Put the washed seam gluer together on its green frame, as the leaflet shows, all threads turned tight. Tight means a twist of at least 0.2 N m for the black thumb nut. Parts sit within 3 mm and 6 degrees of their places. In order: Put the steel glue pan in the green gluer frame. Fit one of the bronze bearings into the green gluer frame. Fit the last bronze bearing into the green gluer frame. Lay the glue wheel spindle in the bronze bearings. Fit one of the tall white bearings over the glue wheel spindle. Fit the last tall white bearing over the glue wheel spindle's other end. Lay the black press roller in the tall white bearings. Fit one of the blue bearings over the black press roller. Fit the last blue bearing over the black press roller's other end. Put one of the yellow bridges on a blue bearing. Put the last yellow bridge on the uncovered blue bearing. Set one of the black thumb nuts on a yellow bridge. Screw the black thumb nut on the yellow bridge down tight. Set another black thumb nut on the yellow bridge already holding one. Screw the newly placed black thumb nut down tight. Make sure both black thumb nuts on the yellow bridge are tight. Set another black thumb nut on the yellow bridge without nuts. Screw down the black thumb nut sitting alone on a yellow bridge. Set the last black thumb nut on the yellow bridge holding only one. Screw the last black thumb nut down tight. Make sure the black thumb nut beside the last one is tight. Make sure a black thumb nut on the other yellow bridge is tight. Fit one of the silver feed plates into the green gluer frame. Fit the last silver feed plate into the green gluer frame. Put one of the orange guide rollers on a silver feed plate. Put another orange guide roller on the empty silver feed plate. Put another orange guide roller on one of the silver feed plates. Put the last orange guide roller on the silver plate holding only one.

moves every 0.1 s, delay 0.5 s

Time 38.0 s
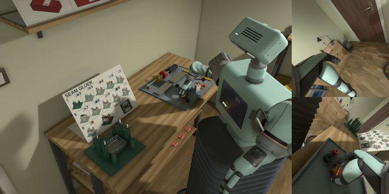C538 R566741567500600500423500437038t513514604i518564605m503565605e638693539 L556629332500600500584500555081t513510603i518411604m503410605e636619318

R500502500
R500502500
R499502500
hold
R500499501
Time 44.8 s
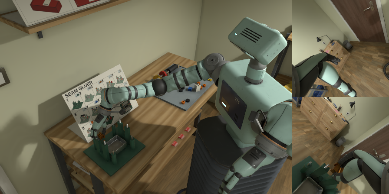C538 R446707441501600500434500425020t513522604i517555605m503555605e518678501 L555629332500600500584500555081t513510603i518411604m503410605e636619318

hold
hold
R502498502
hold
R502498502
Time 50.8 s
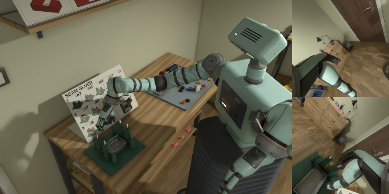C538 R458697457503600504434506425068t512499604i517579605m503579605e522681520 L555629332500600500584500555081t513510603i518411604m503410605e636619318

R534503543e536502538
R533504543e539501535
R533505543500499500500e542500532
R533505543e546500529
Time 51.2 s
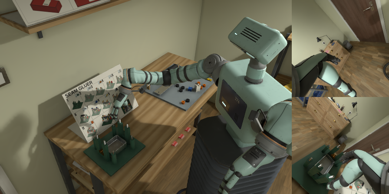C538 R472697476503600504435505424068t512499604i517579605m503579605e535684540 L555629332500600500584500555081t513510603i518411604m503410605e636619318

R533506543e547500524
R533506543e549501520
R534507542499499499500e550502515
R534508542e550503510
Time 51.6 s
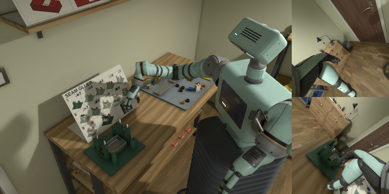C538 R487699494502600504435504424068t512499604i517579605m503579605e552685556 L555629332500600500584500555081t513510603i518411604m503410605e636619318

R533509543e549503506
R533509543e548502502
R533509542500500500500e546501498
R533509542e543500496
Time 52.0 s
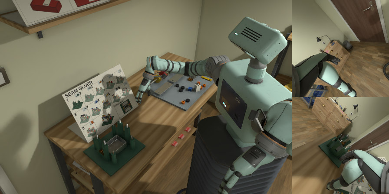C538 R501702513502600503436504423068t512499604i517579605m503579605e574686564 L555629332500600500584500555081t513510603i518411604m503410605e636619318

R533509543e539499495
R533509543e535498494
R532509543500499500500e532497493
R532510542e528496493
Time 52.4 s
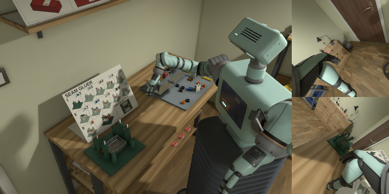C538 R515706532502600502437503423068t512499604i517579605m503579605e595688565 L555629332500600500584500555081t513510603i518411604m503410605e636618318

R533510542e525495494
R533509543e521495495
R533509543e517494496
R533509543500500500500e514493498
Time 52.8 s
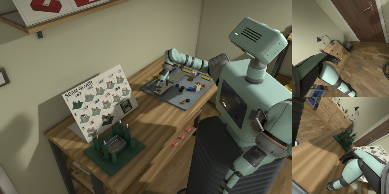C538 R530710550501600501437502422068t512499604i517579605m503579605e611688562 L556629332500600500584500555081t513510603i518411604m503410605e636619318

R533509542e510493500
R533509542e506493502
R533509542501499500500e503492504
R533509542e499491506
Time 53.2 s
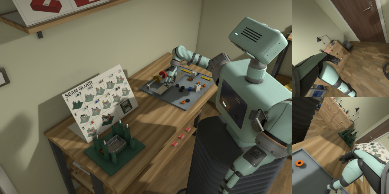C538 R542714566501600501438501422068t512499604i517579605m503579605e619686560 L556629332500600500584500555081t513510603i518411604m503410605e636619318

R533509543500500500500e495491508
R533509542
R531509539
R529508536501500499500
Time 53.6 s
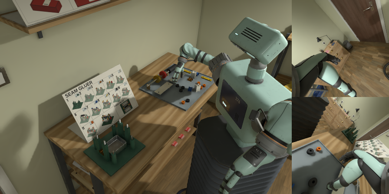C538 R558718587500600500438500421068t512499604i517579605m503579605e623682561 L556629332500600500584500555081t513510603i518411604m503410605e636619318

R524508530
R518509522
R510510513
R504510505
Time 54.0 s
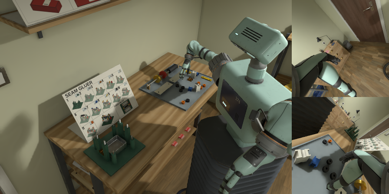C538 R572723605499600499439499421068t512499604i517579605m503579605e619678565 L556629332500600500584500555081t513510603i518411604m503410605e636619318

R502507500
hold
R501499500500500500500
hold
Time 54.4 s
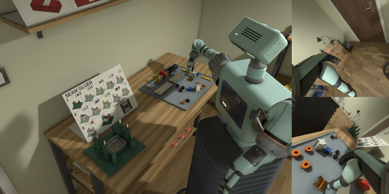C538 R581726617500600499440499420068t512499604i517579605m503579605e613675569 L556629333500600500584500555081t513510603i518411604m503410605e636619318

hold
R499498499
hold
hold
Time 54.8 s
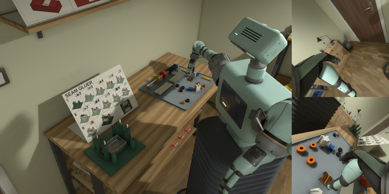C538 R582730618500600500439500420068t512499604i517579605m503579605e610676570 L556629333500600500584500555081t513510603i518411604m503410605e636619318

hold
hold
hold
R499499498
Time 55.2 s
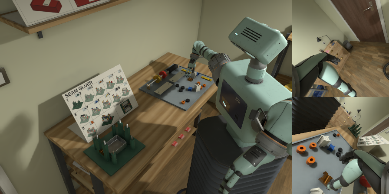C538 R582730618500600500439500420068t512499604i517579605m503579605e610675570 L556629333500600500584500555081t513510603i518411604m503410605e636619318

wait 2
R500498499
hold
R499501499
R499506499
R499510499500501500500
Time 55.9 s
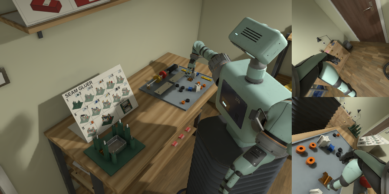C538 R582730618500600500439500420068t512499604i517579605m503579605e610676569 L556629332500600500584500555081t513510603i518411604m503410605e636619318

R499513499
R499514500
R500514500
R500513499
R500510499
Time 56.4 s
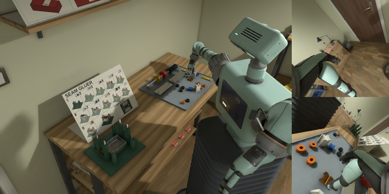C538 R582733617500600500439500421068t512499604i517579605m503579605e609677569 L556629332500600500584500555081t513510603i518411604m503410605e636619318

R500506499
hold
R500499500
hold
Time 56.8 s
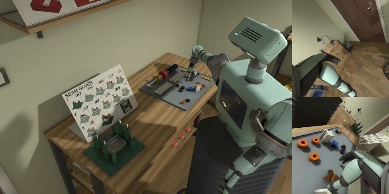C538 R582739617500600499439499421068t512499604i517579605m503579605e606678569 L556629333500600500584500555081t513510603i518411604m503410605e636619318

hold
hold
R500500499
R500502499
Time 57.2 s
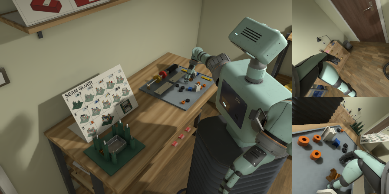C538 R582742617500600500439500421068t512499604i517579605m503579605e603679570 L556629332500600500584500555081t513510603i518411604m503410605e636619318

R499502500
R499502500
R500502499
R500498499
R500498500
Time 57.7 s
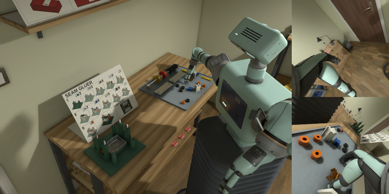C538 R582742617500600500439500421068t512499604i517579605m503579605e603679570 L556629332500600500584500555081t513510603i518411604m503410605e636619318

hold
hold
hold
hold
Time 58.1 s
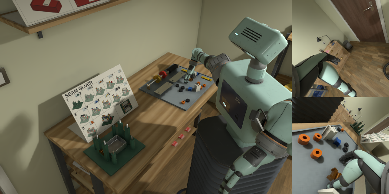C538 R581743617500600500439500421068t512499604i517579605m503579605e602679570 L556629332500600500584500555081t513510603i518411604m503410605e636619318

hold
Rt501503500i500498500m500497500
Rt501505500i500496500m500495500
Rt500505500i500496500m500495500
Rt500505500i500496500m500495500
Rt500505500i500496500m500495500
Rt500505500i500496500m500495500
Rt500505500i500496500m500495500
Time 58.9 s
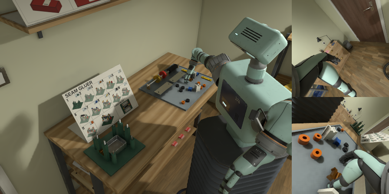C538 R581743617500600500439500421065t513500604i517578605m503578605e602679570 L556629332500600500584500555081t513510603i518411604m503410605e636619318

Rt500505500i500496500m500495500
Ri500496500m500495500
Rt500504500i500495500m500495500
Rt500504500i500495500m500495500
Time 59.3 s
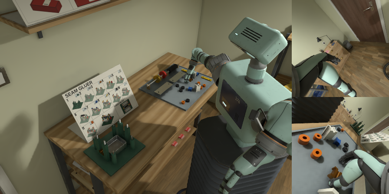C538 R581743617500600500439500421054t513506604i517573605m503572605e602679570 L556629332500600500584500555081t513510603i518411604m503410605e636619318

Rt500504500i500495500m500495500
Rt500504500i500495500m500495500
Rt500504500i500495500m500495500
Rt500504500i500494500m500495500
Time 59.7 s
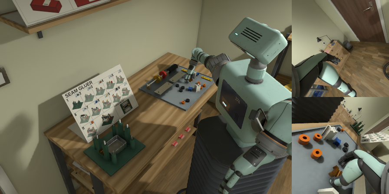C538 R581743617500600500439500421043t513511604i517568605m503566605e602679570 L556629332500600500584500555081t513510603i518411604m503410605e636619318

Rt500505500i500494500m500495500
Rt500505500i500494500m500495500
Rt500505500i500494500m500495500
Rt500505500i500494500m500495500
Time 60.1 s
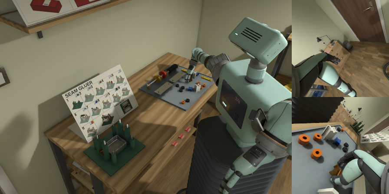C538 R581743617500600500439500421034t513514605i517562606m503560605e602679570 L556629332500600500584500555081t513510603i518411604m503410605e636619318

Rt500501500i500493500m500499500
Rt500505499i500496499m500499499
Rt501513497i500492497m500497498
Rt502520495i500489496m500495498
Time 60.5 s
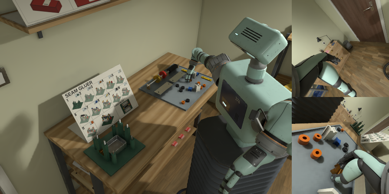C538 R581743617500600500439500421023t513518605i517556606m503554605e602679570 L556629332500600500584500555081t513510603i518411604m503410605e636619318

Rt502519495i500489496m500494498
Rt501520495i499487496m501493498
hold
hold
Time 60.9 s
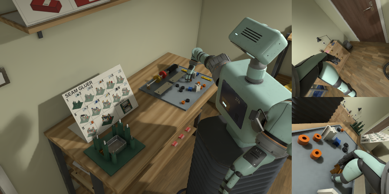C538 R581743617500600500439500421021t513519605i517554606m503553605e601679570 L556629332500600500584500555081t513510603i518411604m503410605e636619318

Rt502519494m500493497
hold
R500498499
R500491499
R499483500
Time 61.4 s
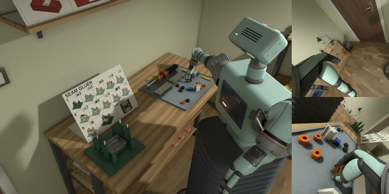C538 R581743617500600500439500421019t513520605i517553606m504552605e602679570 L556629332500600500584500555081t513510603i518411604m503410605e636619318

R498473497
R494467491
R484470478
R475476465
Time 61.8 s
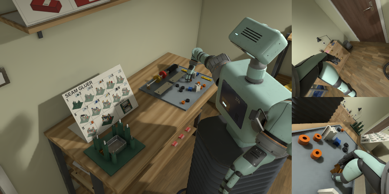C538 R582742617500600500439500421019t513520605i517553606m504552605e604679569 L556629333500600500584500555081t513510603i518411604m503410605e636619318

R471481459
R469484458499501501500
R468485458
R468485458
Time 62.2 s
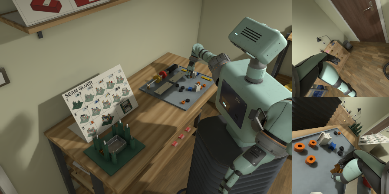C538 R580733616500600500439500421019t513521605i517553606m503552605e611678568 L556629333500600500584500555081t513510603i518411604m503410605e636619318

R469485459e502507494
R469485459499501501500e498508496
R468485459e495506499
R468485459e492505501
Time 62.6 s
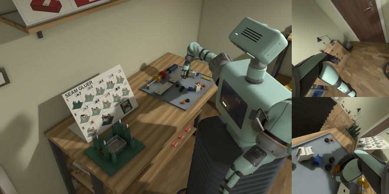C538 R568724599501600501438501421019t513521605i517553606m503552605e623681562 L556629332500600500584500555081t513510603i518411604m503410605e636619318

R468485459e488504503
R469485459499501500500e485503505
R469485459
R468485459
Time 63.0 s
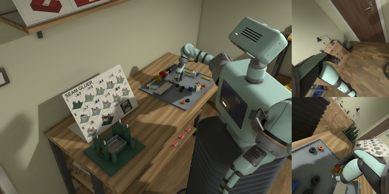C538 R555718581500600501437501422019t513521605i517553606m503552605e624684559 L556629332500600500584500555081t513510603i518411604m503410605e636619318

R468485459
R469485459e469501509
R468485459500501501500e465502508
R468485459e461499508
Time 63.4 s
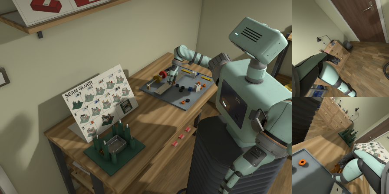C538 R539711561501600500437501423019t513521605i517553606m503552605e617685562 L556629332500600500584500555081t513510603i518411604m503410605e636619318

R468485458e458496507
R468486458e455495505
R468488459499501501500e453494502
R468489459e451494499
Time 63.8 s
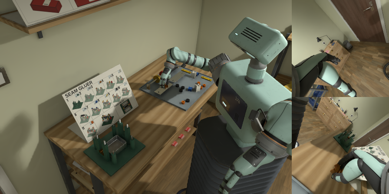C538 R526706542501600500436501423019t513521605i517553606m503552605e604685566 L556629332500600500584500555081t513510603i518411604m503410605e636619318

R468489458e449494494
R468490457e449495489
R468491458e450497484
R468493458499501501500e451500479
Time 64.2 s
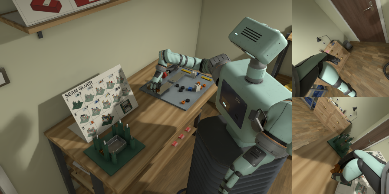C538 R512700524501600501436501423019t513521605i517553606m503552605e584683568 L555629332500600500584500555081t513510603i518411604m503410605e636619318

R468495458e453502474
R468496458e456504469
R468497458500501501500e459505465
R469500458e463505462
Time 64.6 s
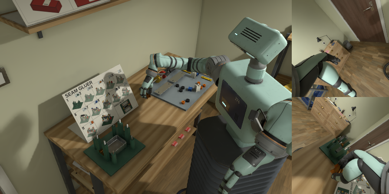C538 R498697505501600501435501424019t513521605i517553606m503552605e562680564 L555629332500600500584500555081t513510603i518411604m503410605e636618318

R472507462e472508463
R476513468
R484519479
R491522489
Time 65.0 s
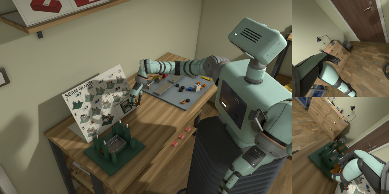C538 R484696487501600500435501424019t513521605i517553606m503552605e542681551 L555629332500600500584500555081t513510603i518411604m503410605e636619318

R496519496
R499514499
R500506501
R501501501
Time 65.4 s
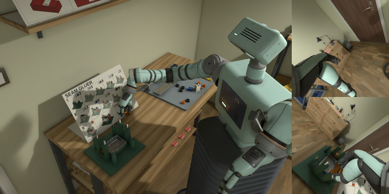C538 R472701471501600500434501425019t513521605i517553606m503552605e533685537 L555629332500600500584500555081t513510603i518411604m503410605e636619318

hold
hold
hold
hold
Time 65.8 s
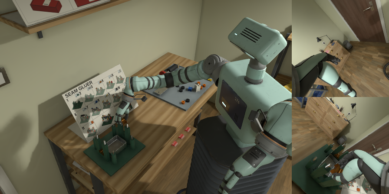C538 R470709469501600500434501425019t513521605i517553606m503552605e534688535 L555629332500600500584500555081t513510603i518411604m503410605e636619318

R501498502
hold
hold
hold
hold
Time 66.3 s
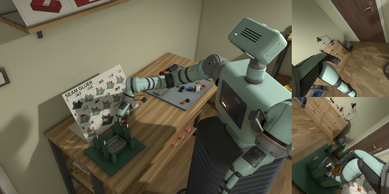C538 R471709469500600500434500425019t513521605i517553606m503552605e534689535 L555629332500600500584500555081t513510603i518411604m503410605e636619318

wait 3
R502500501500499501500
R503502500499498501500
R502503500499497500500
R502503501
R502504501500499500500
R501504500
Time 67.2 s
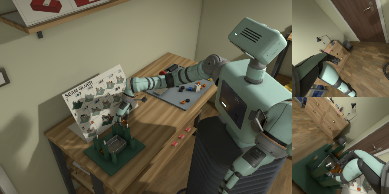C538 R471710469500600500435500424019t513521605i517553606m503552605e535689535 L555629332500600500584500555081t513510603i518411604m503410605e636619318

R501504500
R501503501
hold
hold
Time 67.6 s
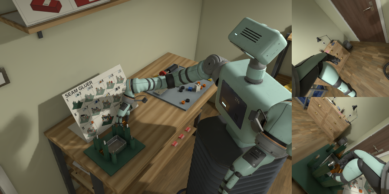C538 R471711469500600499437499423019t513521605i517553606m503552605e535690535 L555629332500600500584500555081t513510603i518411604m503410605e636619318

R501506501
R501512501501500499500
R501519501502500498500
R500525501502500498500e505511492
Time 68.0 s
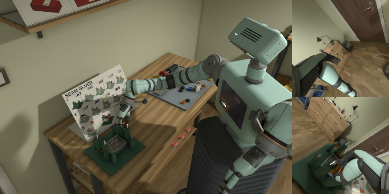C538 R471713469500600499437499422019t513520605i517553606m503552605e536690535 L555629332500600500584500555081t513510603i518411604m503410605e636619318

R500524500502500498500t501513496i500491496m500496499
R501522500502500498500
R501517499502500499500i500496498m500498500
R501508499t500506498i500495499
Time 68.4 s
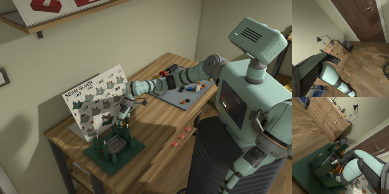C538 R471718469501600501437501422008t514527603i517549605m504548604e537692534 L556629332500600500584500555081t513510603i518411604m503410605e636619318

Rt501507498m500498500
R501499500i500494498m500498500
Rt501507498
Rt500504499i500497499m500502501
